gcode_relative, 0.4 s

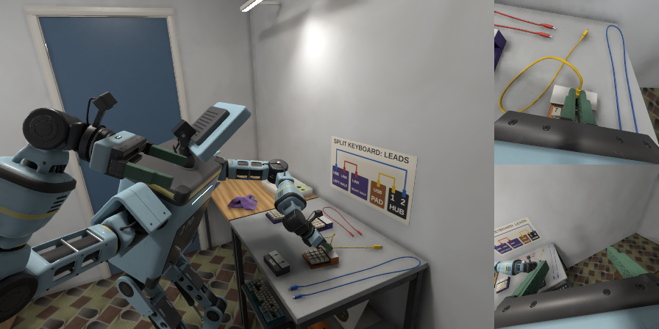R 345 -410 592, 86 29 -42, 33 -94 1, 110. L 617 173 55, 63 32 -71, 46 -89 1, 6. Base. Camera 622 -805 738, -30 90 -31, 95 30 -7

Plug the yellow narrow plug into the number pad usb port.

T2 G91 G1 X-0.2 Y-0.1 Z-3.3 A0.3 B-0.2 C0.0 S34.4
